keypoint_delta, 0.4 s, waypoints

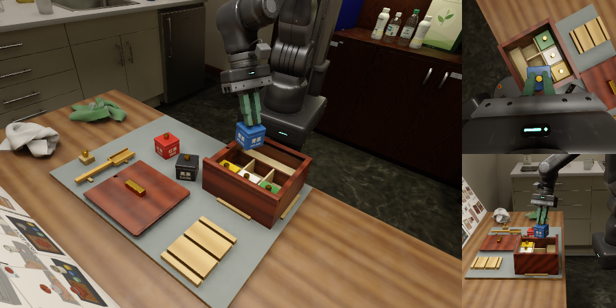R 78 339 576, 24 89 -38, -85 0 -52, 14. Base. Camera 539, 5 61 79, 100 -8 0

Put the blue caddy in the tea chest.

R562506419515499526549498529 B500500500
